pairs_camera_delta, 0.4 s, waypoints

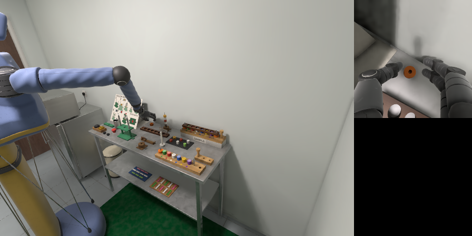R -264 13 1840, 32 37 87, 95 -17 -27, 48, tips 0 -36 177, 15 34 178, -15 34 178. Base. Camera 1702, -8 -90 -43

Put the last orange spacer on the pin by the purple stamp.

position x=+2 y=+20 z=+9 rotation rx=+0.4 ry=-0.5 rz=-0.3 grip=-11 thumb thumb_x=+0 thumb_y=+9 thumb_z=+0 index index_x=+0 index_y=-8 index_z=+0 middle middle_x=+0 middle_y=-8 middle_z=+0 | base forward=+0 left=+0 turn_left=+0.0
